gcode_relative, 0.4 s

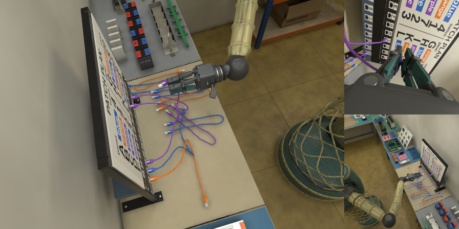R 847 -407 1098, 97 -22 -1, 1 0 100, 10. Base. Camera 981 38 1757, -11 -46 -88, -89 43 -12

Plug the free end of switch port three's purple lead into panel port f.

G91 G1 X74.3 Y51.6 Z-46.1 A0.0 B-0.5 C-12.4 S0.0
